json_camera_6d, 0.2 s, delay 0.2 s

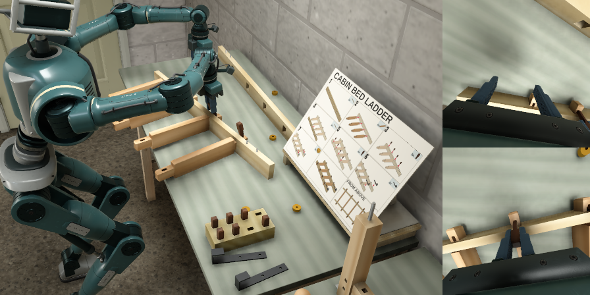R -34 -142 1647, 10 75 65, 56 50 -66, 15. L -85 -326 1838, -3 81 59, 56 50 -66, 75. Base. Camera 964, 0 -80 -60
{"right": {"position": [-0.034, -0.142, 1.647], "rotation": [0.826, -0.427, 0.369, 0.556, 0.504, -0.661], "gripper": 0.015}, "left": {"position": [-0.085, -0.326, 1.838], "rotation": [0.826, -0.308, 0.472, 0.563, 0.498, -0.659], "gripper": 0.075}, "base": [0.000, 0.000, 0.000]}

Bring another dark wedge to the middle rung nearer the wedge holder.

{"right": {"position": [-0.035, -0.110, 1.667], "rotation": [0.827, -0.410, 0.383, 0.556, 0.501, -0.663], "gripper": 0.000}, "left": {"position": [-0.083, -0.326, 1.839], "rotation": [0.826, -0.306, 0.474, 0.563, 0.499, -0.659], "gripper": 0.075}, "base": [0.000, 0.000, 0.000]}
